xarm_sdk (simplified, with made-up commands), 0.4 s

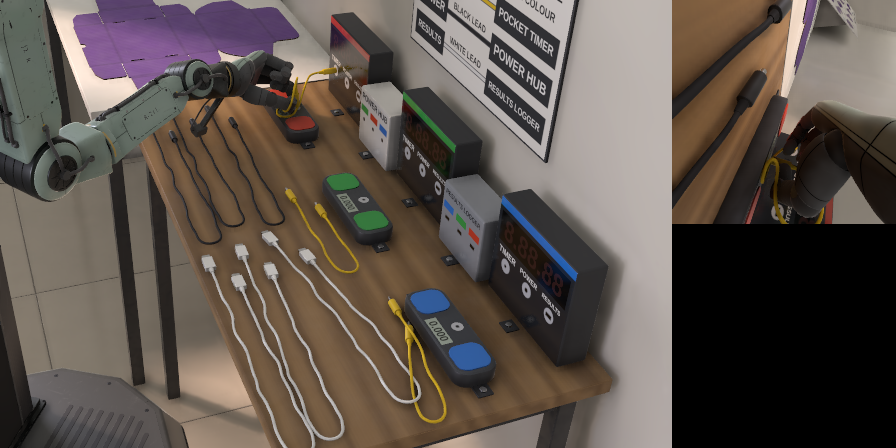R 380 516 827, 87 28 -40, -28 96 5, 5, tips 21 39 128, 24 74 130, 8 52 86, -13 48 77. Base. Camera 747 -1124 1702, -14 81 -57, 98 19 4
arm.set_servo_cartesian([379.7, 516.0, 827.2, 172.2, 66.2, -170.9])
arm.set_gripper_position(38)
arm.move_thumb(21.4, 38.9, 127.9)
arm.move_index(23.9, 74.1, 129.5)
arm.move_middle(8.3, 52.3, 86.3)
arm.move_ring(-13.2, 47.7, 76.5)
base.move(0.0, 0.0, 0.0)

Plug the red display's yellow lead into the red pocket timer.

arm.set_servo_cartesian([371.4, 513.1, 844.0, 174.1, 67.0, -169.2])
arm.set_gripper_position(114)
arm.move_thumb(23.4, 30.9, 128.9)
arm.move_index(22.9, 78.1, 130.5)
arm.move_middle(8.3, 52.5, 89.6)
arm.move_ring(-13.7, 48.5, 79.5)
